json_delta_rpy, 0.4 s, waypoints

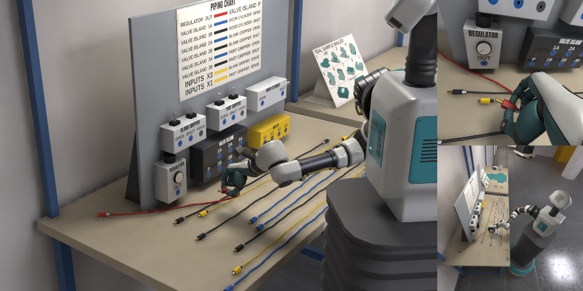R 364 -442 79, 42 11 -90, 33 -94 4, 2, tips 19 35 105, 18 57 108, 7 45 61, -10 44 55, -22 42 50. Base. Camera 524 1186 963, -8 -91 -40, -100 9 -1

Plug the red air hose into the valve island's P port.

{"arm": {"position": {"x": -10.1, "y": -45.3, "z": -0.8}, "rotation": {"roll": 0.6, "pitch": -0.3, "yaw": -19.1}, "grip": 0.00, "thumb": {"thumb_x": 2.3, "thumb_y": 11.9, "thumb_z": -6.6}, "index": {"index_x": 2.1, "index_y": -11.0, "index_z": -6.0}, "ring": {"ring_x": 0.0, "ring_y": -1.0, "ring_z": 1.0}, "little": {"little_x": 0.6, "little_y": -0.9, "little_z": 0.6}}, "base": {"forward": 0.0, "left": 0.1, "turn_left": 0.0}}
